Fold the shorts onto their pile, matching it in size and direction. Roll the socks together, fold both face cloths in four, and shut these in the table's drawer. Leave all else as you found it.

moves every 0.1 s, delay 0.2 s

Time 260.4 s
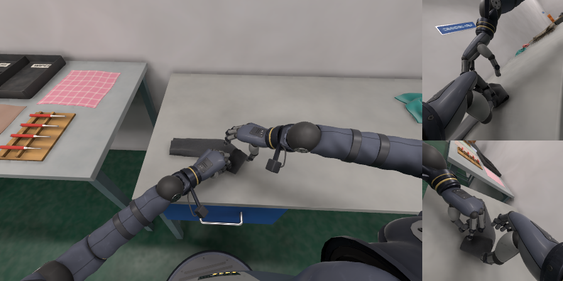C552 R524626338480597514422476558070t515504624i521589625m504589625r488590622l473592608e626573287 L517638331553574542442567454000t521456580i518457622m506457574r490460566l478462560e416626250 E488552

hold
Li500502499
Li500501499
hold
Li500499500
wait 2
Li500501500
R500501499t500509500i500492500m500492500r500493500l500493501
R501503497500499500500t500513500i500488500m500488500r500489500l500488501
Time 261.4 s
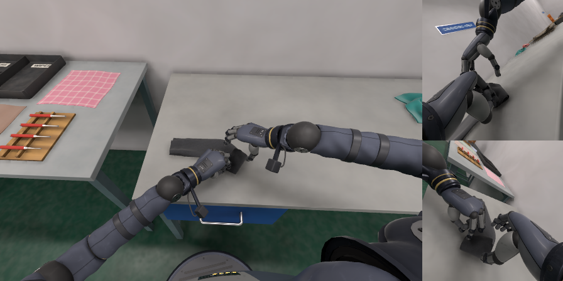C552 R524626338480597514422476558070t515504624i521589625m504589625r488590622l473592608e626573287 L517638331553574542442567454000t521456580i519459621m506457574r490460566l478462560e416626250 E488552

R503505495500498500500t500513500i500488500m500488500r500489500l500488500
R504508492500497501500t500502500i500499500m500499500l500495500
R504510491501497501500t500506500i500497500m500499500r500494500l500496500
R504511493501497501500t500502500i500496500m500496500
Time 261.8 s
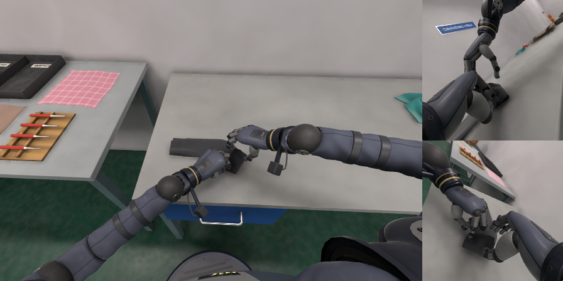C552 R525627336480597514421475556045t515517624i521577625m504577626r488579622l473579609e627573286 L517638331553574542442567454000t521456580i518459622m506457574r490460566l478462560e416626250 E488552

R502513495501496501500t500503500
R501514497501496501500t500502500i500498500m500499500r500496500l500496500 Li500499500
R500515498t500508499i500495499m500499499r500495500l500496500
R498515499500498500500t500501500i501499500m500499500r500497500
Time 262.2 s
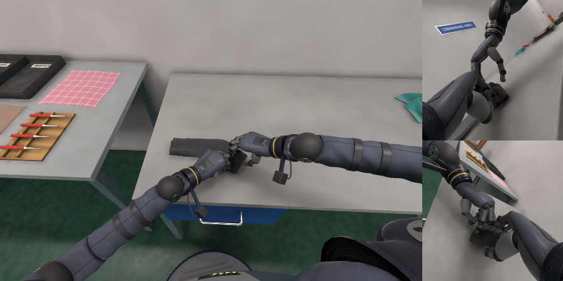C552 R526632334477596515418473551040t515519624i520575625m504574626r488574622l473576609e628572284 L517639331552574542442567454000t521456580i518459622m506457573r490460566l478462560e416626250 E488552

R497513499i501500500r500502500l500502500 Lm501498502
R497510500 Li500501500
R497507500l500503500 Lm500498502
Ri501502501 Li500502499m499498502
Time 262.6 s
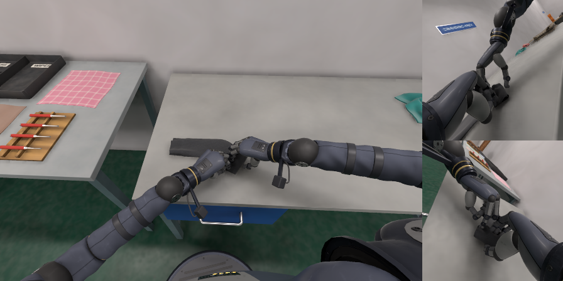C552 R526638334477596514418472550037t515521624i520572625m504574625r488572622l473574609e627575284 L516639331553574542442567454000t521456580i518458622m507458573r490460566l478462560e416626249 E488552

R498502498i502502501 Lm499498503
Lm499497503
R498501498500499499500
Lm500497503
Ri502502500m500499500
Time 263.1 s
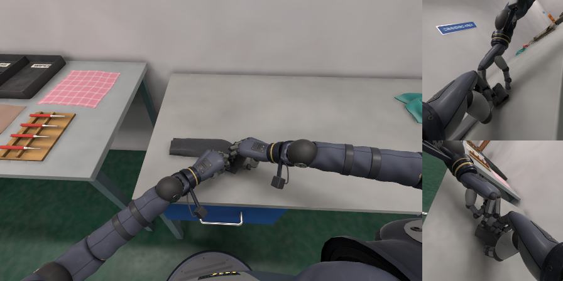C552 R526639334476596514418472550038t515521624i521573626m504574626r488574622l473576609e627575284 L516639331553574542442567454000t521456580i519460621m506457573r490460566l478462560e416626249 E488552

R497501498t500505500i501493500m500494500r500494500l500496500
Li499498501
Rt500505500i500493500m500494500r500494499l500496500 Li499497502
Rt500504500i500493500m500494500r500494499l500496500 Li499496502
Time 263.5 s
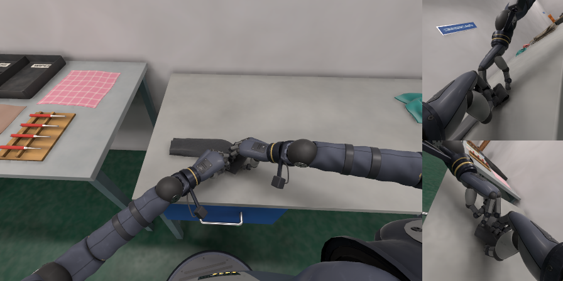C552 R526639334476596514418472550035t515522624i521571626m504572626r488572622l473575609e627575284 L516639331553574542443568454000t521456580i519460621m507456574r490460566l478462560e416626249 E488552

Rt500504500i500493500m500494500r500494500l500495500 Li499497501
Rt500504500i500492499m500494499l500495500 Li500498500
Rt500504500i500492499m500494499r500495500l500495500 Li500499500m499500501
Rt500505500i500492499m500494500r500495500l500495500 Li500498500
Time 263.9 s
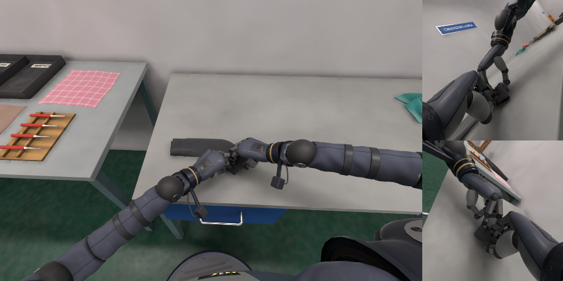C552 R526639334476596514417472549020t515528624i521562626m504564626r488563622l473568609e627576284 L517639331553574542442567454000t521456580i518456623m506455576r490460566l478462560e416626250 E488552

Rt500505500r500495500l500495500 Li499498500m500502498
Rt500506500i500493499m500495500r500495500l500494500 Li499497500
Rt500507499i500492499m500494499r500495500l500494500 Li499496501
Rt500508499i500497499m500493499r500494500l500494500 Li499496501
